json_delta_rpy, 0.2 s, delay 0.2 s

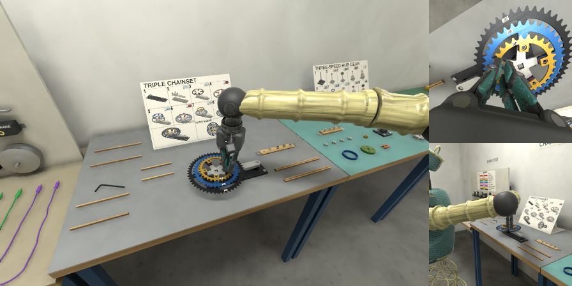R 626 -19 935, 0 0 -100, 31 95 0, 8. Base. Camera 137 4 1383, 81 5 -59, 6 -100 0

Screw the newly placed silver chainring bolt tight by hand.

{"arm": {"position": {"x": -2.1, "y": -2.7, "z": 0.0}, "rotation": {"roll": 0.1, "pitch": -0.1, "yaw": -15.8}, "grip": 0.00}}
